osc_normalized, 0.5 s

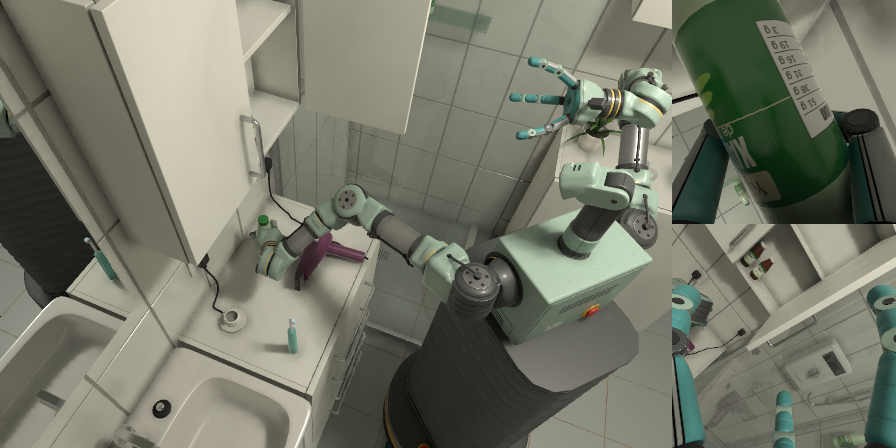R 294 10 1518, 52 85 -7, 79 -45 41, 142, tips 0 -82 147, 71 41 147, -71 41 147. L 605 517 925, 86 -17 -48, 19 98 -1, 2, tips 0 11 141, -1 -7 138, 7 5 129. Camera -287 705 2144, 54 -26 -80, -39 -92 3

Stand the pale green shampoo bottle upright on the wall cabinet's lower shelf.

[-0.001, -0.002, 0.000, 0.000, 0.000, 0.000, -1.00, 0.000, 0.000, 0.000, 0.000, 0.000, 0.000, 0.000, 0.000, 0.000, -0.001, 0.004, 0.002, 0.000, 0.000, 0.000, 0.87, 0.000, -0.008, -0.008, 0.009, 0.021, 0.011, -0.053, -0.040, 0.081]
